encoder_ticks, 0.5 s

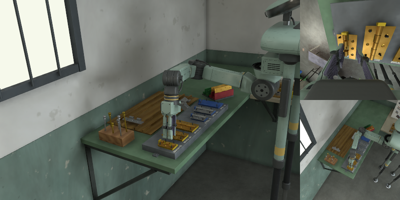R joints 0 97 -77 105 -80 87 -74, 503 437 81, -7 23 -97, -1 -97 -23, 34. Torso joints 617. Base. Camera -169 1510 768, 54 -75 -38, -83 -56 -6
2053,3154,1169,3237,1142,3032,1207,34,617,0,0,2048

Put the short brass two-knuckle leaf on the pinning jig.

2039,3147,1161,3235,1131,3019,1211,24,617,0,0,2048
